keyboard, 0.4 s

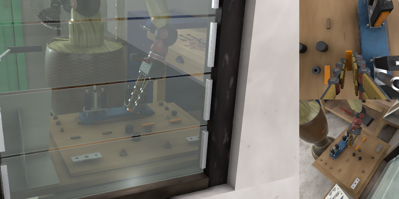R -39 519 1351, -37 91 -17, -39 1 92, 12. Base. Camera 596, 1 34 94, 100 -2 0

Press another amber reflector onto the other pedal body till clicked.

> d53 r6 w41 k6 j15 x12
